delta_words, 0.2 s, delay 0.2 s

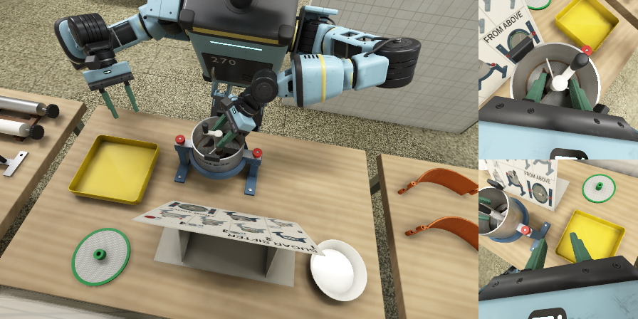R -290 547 481, 29 79 -54, -88 0 -47, 46. L -26 606 445, -57 79 -22, -36 0 93, 46. Base. Camera 803, 5 85 52, 100 -6 0

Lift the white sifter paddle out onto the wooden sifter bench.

R right 0 L right 1 down 1 near 1 close 29 B500500500
